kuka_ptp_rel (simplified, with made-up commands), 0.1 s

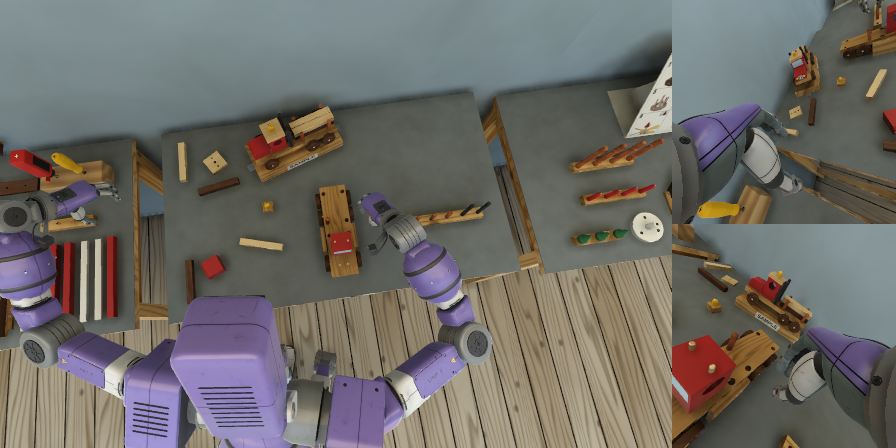R joints 84 53 -50 106 70 -66 10, 555 -170 141, 5 7 -100, 82 57 8, 21, tips 15 28 124, 24 65 125, 6 65 125, -10 40 66. L joints 50 78 9 80 95 -91 -35, 443 520 237, 0 0 -100, -88 48 0, 67, tips 15 -6 125, 24 -88 126, 6 -88 125, -10 -40 66. Torso joints 427. Base. Camera 253 -126 1181, 24 4 -97, 15 -99 0

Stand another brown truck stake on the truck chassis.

R: PTP_REL {A1 -0.40, A2 1.96, A3 -0.45, A4 -1.40, A5 0.25, A6 1.61, A7 -0.18}
R: GRIP(21.4)
L: PTP_REL {A1 -0.07, A2 -0.07, A3 -0.04, A4 -0.08, A5 -0.05, A6 0.05, A7 -0.09}
L: GRIP(67.9)
